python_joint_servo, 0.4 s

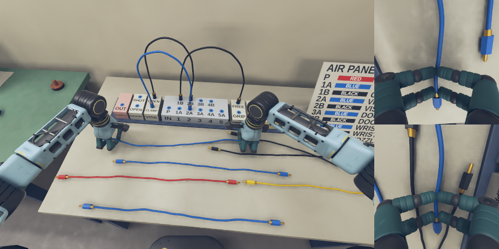R joints 46 41 -65 86 58 -82 44, 485 -221 15, 0 0 -100, 100 -6 0, 0, tips 19 -7 108, 19 8 108, -19 9 109, -19 -9 108. L joints 32 39 -40 83 48 -89 14, 494 286 14, 0 0 -100, -98 19 0, 0, tips 19 7 108, 19 -8 108, -19 -9 109, -19 9 109. Torso joints 754. Base. Head 0 54. Camera 127 0 644, 58 0 -81, 0 -100 0
right.servo_j([0.803, 0.714, -1.137, 1.505, 1.019, -1.424, 0.770])
right.gripper.move(0.000)
right.move_thumb(0.019, -0.007, 0.108)
right.move_index(0.019, 0.008, 0.108)
right.move_middle(-0.019, 0.009, 0.109)
right.move_ring(-0.019, -0.009, 0.108)
left.servo_j([0.554, 0.676, -0.695, 1.441, 0.842, -1.545, 0.236])
left.gripper.move(0.000)
left.move_thumb(0.019, 0.007, 0.108)
left.move_index(0.019, -0.008, 0.108)
left.move_middle(-0.019, -0.009, 0.109)
left.move_ring(-0.019, 0.009, 0.109)
torso.move(0.754)
base.move(0.000, 0.000, 0.000)
head.move(0.001, 0.949)

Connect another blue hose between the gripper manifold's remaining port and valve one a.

right.servo_j([0.722, 0.863, -1.008, 1.660, 1.142, -1.294, 0.815])
right.gripper.move(0.001)
right.move_thumb(0.019, 0.002, 0.101)
right.move_index(0.019, -0.006, 0.097)
right.move_middle(-0.019, -0.006, 0.096)
right.move_ring(-0.019, 0.005, 0.097)
left.servo_j([0.474, 0.748, -0.576, 1.592, 0.926, -1.506, 0.333])
left.move_thumb(0.019, -0.002, 0.101)
left.move_index(0.019, 0.005, 0.097)
left.move_middle(-0.019, 0.006, 0.097)
left.move_ring(-0.019, -0.006, 0.097)
